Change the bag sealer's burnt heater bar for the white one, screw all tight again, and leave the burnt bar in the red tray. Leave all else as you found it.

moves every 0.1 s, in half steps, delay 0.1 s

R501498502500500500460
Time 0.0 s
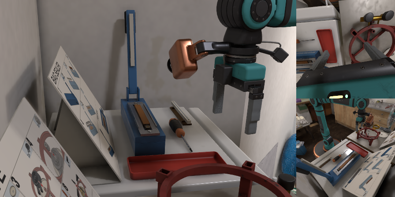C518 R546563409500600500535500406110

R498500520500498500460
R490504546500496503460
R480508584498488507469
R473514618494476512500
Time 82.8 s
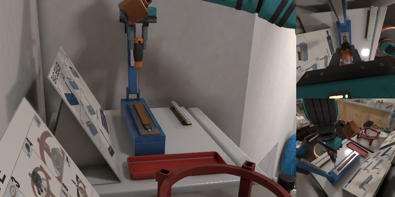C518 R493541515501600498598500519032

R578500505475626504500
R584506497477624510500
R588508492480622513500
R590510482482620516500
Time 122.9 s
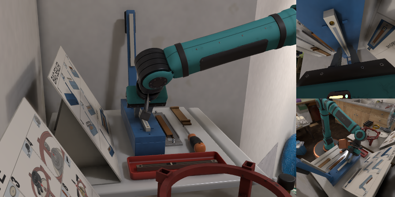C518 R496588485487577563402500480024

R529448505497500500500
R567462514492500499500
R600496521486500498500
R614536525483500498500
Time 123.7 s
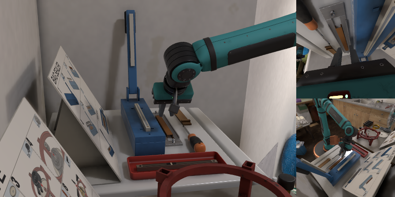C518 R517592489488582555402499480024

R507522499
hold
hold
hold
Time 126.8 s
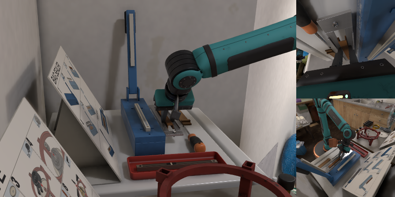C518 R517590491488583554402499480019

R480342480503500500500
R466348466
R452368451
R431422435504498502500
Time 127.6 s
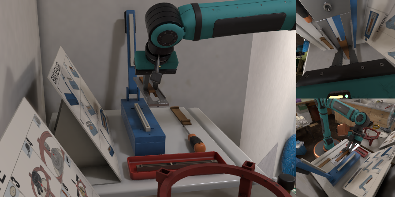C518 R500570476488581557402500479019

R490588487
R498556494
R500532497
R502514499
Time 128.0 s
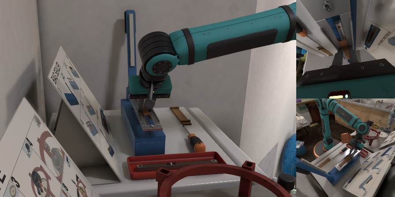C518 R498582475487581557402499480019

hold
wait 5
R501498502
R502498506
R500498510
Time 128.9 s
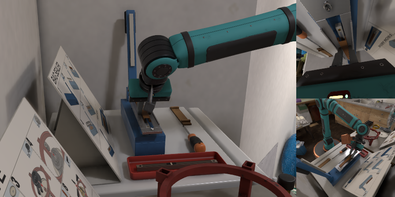C518 R498583475487581557402499479019

R500498513
R498498514
R500498516
R500498516
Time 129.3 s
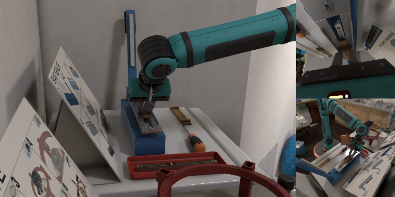C518 R498583477487581557402499479019

R500498516
R498498514
R498500514
R500500513
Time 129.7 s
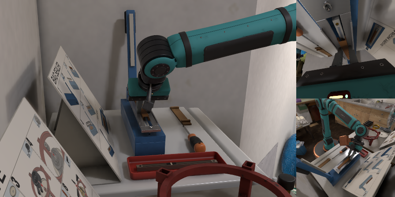C518 R497583480487581557402499480019

R501504507
R502506503500500500500
R500506500497500500500
R500504500496500498500
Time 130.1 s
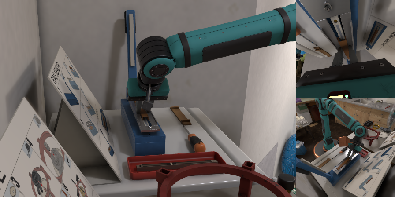C518 R497585481487581557402499480019

hold
R502498499497500500500
hold
hold
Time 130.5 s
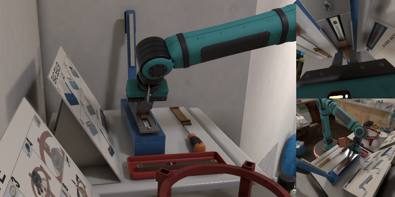C518 R497585481488583555402499480019

hold
R503496500
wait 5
R502498499
R503498498
R504498492
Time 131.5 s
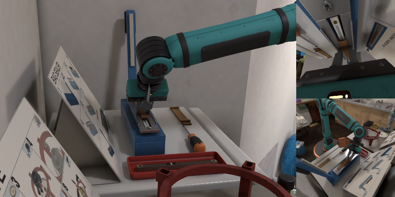C518 R497585481488583555402499480019

R504498489
R505498486
R506498485
R506496485
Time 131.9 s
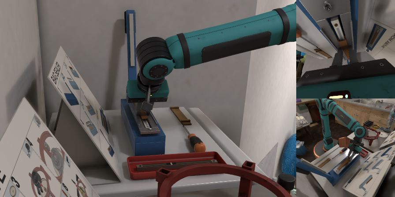C518 R497586479488583555402499480019

R506496485
R506496485
R505496486
R503496485
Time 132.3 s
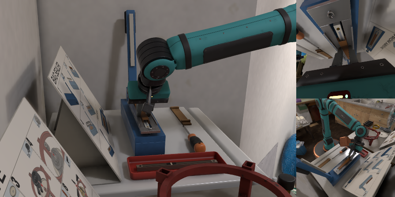C518 R498586477488583555402499480019

R503496485
R505496483
R505496486
R506496488
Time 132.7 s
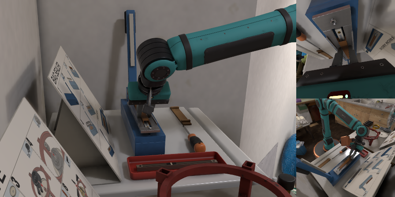C518 R498586475488583555402499480019

hold
hold
hold
R501498504
R501496507
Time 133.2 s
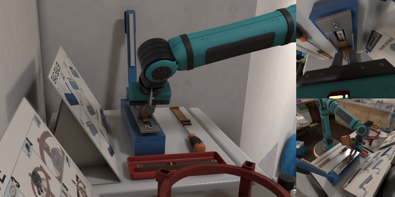C518 R498586474488583555402499480019

hold
hold
hold
hold
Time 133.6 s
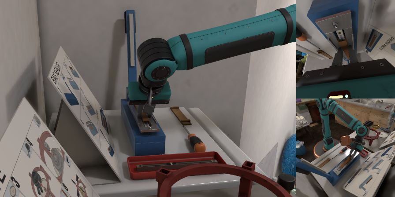C518 R498585475488583555402499480019

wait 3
R502496499504500502500
R502496499507500502500
hold
R503496498
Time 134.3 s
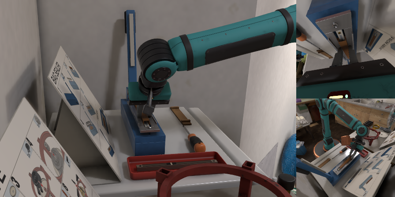C518 R498585475487581557402499480019

hold
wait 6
R503498500
R503508500
R503518500
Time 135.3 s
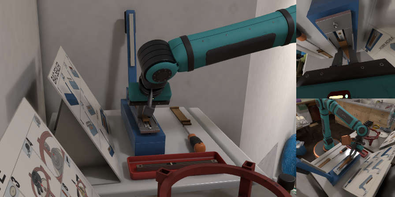C518 R498585475487581557402499480019

hold
R500506500
hold
hold
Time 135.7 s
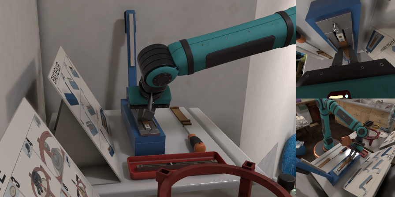C518 R498588475487581557402499480019

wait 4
R503496500
R503494500499500498500
R503492500497500500500
R503490500
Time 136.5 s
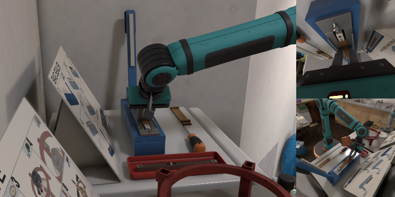C518 R498587475487581557402499480019

R502488499497500500500
R502488499497500500500
R502490499
hold
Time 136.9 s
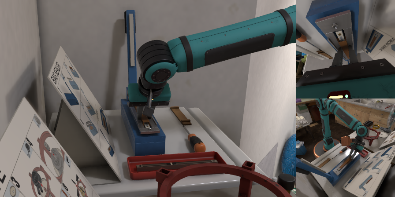C518 R498586475488583555402499480019

R503494500
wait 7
R502498499
R502504499503500500500
R503510498507500502500
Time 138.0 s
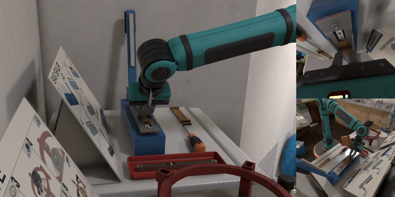C518 R498586475488583555402499480019

R503510498
R503506498
hold
hold
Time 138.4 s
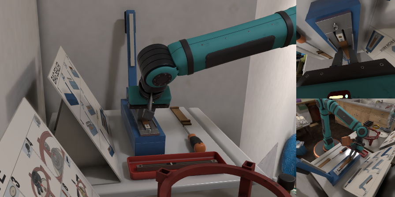C518 R498588475487581557402499480019

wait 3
R502500499500500500510
R502500499500500500504
hold
R501498502
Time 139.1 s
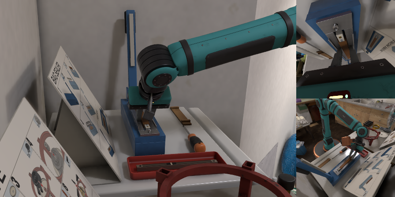C518 R498588474487581557402499480023

hold
hold
hold
R502486499
R504472499
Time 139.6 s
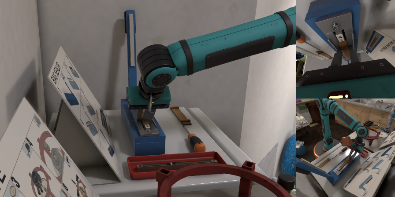C518 R498588475487581557402499480023

R510452497
R525442493
R565452479503502500500
R605472466506504501500
